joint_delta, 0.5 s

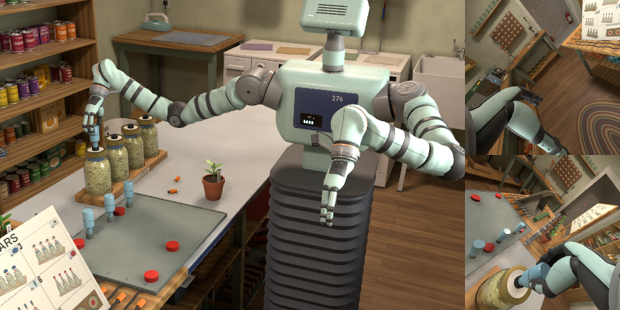R joints -2 58 81 67 105 -136 -8, 165 -755 255, 1 -3 -100, 100 -2 1, 23, tips 13 22 104, 19 57 105, 3 59 105. L joints 71 39 -41 98 85 -118 96, 554 109 322, 0 0 -100, -100 0 0, 81, tips 13 10 103, 18 -89 104, 3 -90 105. Torso joints 311. Base. Camera 1640 263 901, -87 -31 -39, -34 94 2

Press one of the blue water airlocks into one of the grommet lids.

R497515500508523481536505t500497500i500503500m500502500 L500500500500500500500500 B500500500
